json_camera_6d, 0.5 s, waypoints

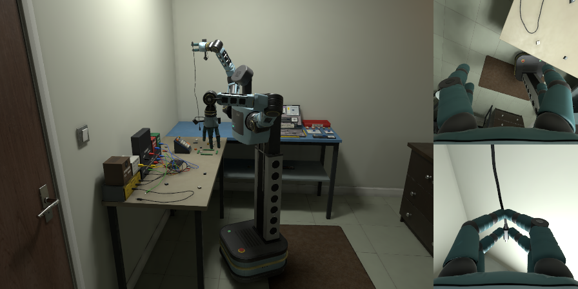R -169 -707 2240, -77 -16 61, -63 25 -73, 0, tips 19 -6 128, 19 4 128, -19 10 130, -19 -10 130. L -27 -12 1528, 1 95 31, -30 -29 91, 112, tips 19 66 131, 19 -66 131, -19 -66 131, -19 66 131. Base. Camera 1600, -1 -95 -31
{"right": {"position": [-0.169, -0.707, 2.240], "rotation": [0.038, 0.955, 0.293, -0.633, 0.250, -0.733], "gripper": 0.000, "thumb": [0.019, -0.006, 0.128], "index": [0.019, 0.004, 0.128], "middle": [-0.019, 0.010, 0.130], "ring": [-0.019, -0.010, 0.130]}, "left": {"position": [-0.027, -0.012, 1.528], "rotation": [-0.953, 0.107, -0.285, -0.304, -0.291, 0.907], "gripper": 0.112, "thumb": [0.019, 0.066, 0.131], "index": [0.019, -0.066, 0.131], "middle": [-0.019, -0.066, 0.131], "ring": [-0.019, 0.066, 0.131]}, "base": [0.000, 0.000, 0.000]}

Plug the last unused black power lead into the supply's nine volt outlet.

{"right": {"position": [-0.169, -0.708, 2.236], "rotation": [0.037, 0.955, 0.295, -0.633, 0.251, -0.732], "gripper": 0.000, "thumb": [0.019, 0.020, 0.109], "index": [0.019, -0.034, 0.093], "middle": [-0.019, -0.032, 0.093], "ring": [-0.019, 0.033, 0.093]}, "left": {"position": [-0.027, -0.011, 1.527], "rotation": [-0.954, 0.104, -0.282, -0.300, -0.292, 0.908], "gripper": 0.112, "thumb": [0.019, 0.066, 0.131], "index": [0.019, -0.066, 0.131], "middle": [-0.019, -0.066, 0.131], "ring": [-0.019, 0.066, 0.131]}, "base": [0.050, 0.133, 0.008]}
